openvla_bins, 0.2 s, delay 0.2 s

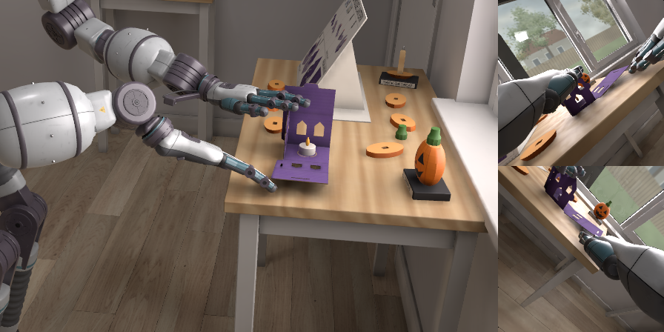R -84 76 1367, 11 94 31, 99 -14 6, 35, tips 72 128 92, 38 177 120, 6 189 126. L 33 -62 1566, 51 85 8, -72 38 58, 37, tips 72 -128 91, 39 -180 117, 6 -191 124. Base. Camera 635, 5 -90 -43

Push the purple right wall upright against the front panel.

136 130 127 128 128 128 74 128 128 128 128 128 128 128 128 128 128 128 128 128 128 128 73 128 128 128 127 128 128 127 129 129 128 128 128
